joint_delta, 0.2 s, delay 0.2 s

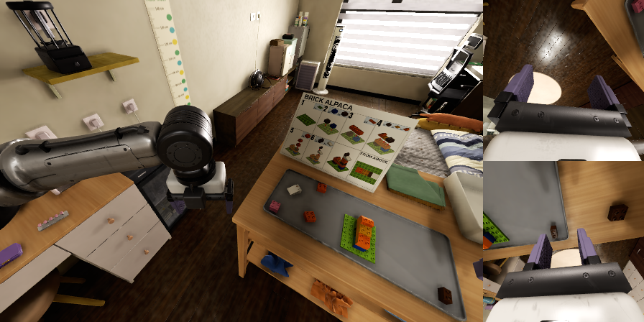R joints 121 101 -113 110 87 -99 43, 331 -584 116, 0 0 -100, -55 -84 0, 45. L joints 107 30 -86 110 108 -97 82, 442 77 252, 0 0 -100, 0 -100 0, 94. Torso joints 295. Base. Camera 242 0 571, 72 0 -69, 0 -100 0

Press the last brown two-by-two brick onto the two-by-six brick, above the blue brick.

R483613525444439495345500 B500500500
